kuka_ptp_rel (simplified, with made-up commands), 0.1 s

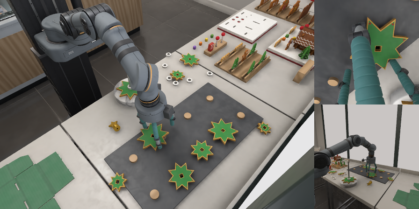R joints -9 16 59 57 -13 73 -18, 718 1 28, 6 10 -99, -20 -97 -11, 107. Torso joints 712. Base. Camera 1048 -295 725, -48 42 -77, 69 72 -3

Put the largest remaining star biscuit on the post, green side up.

GRIP(92.3)
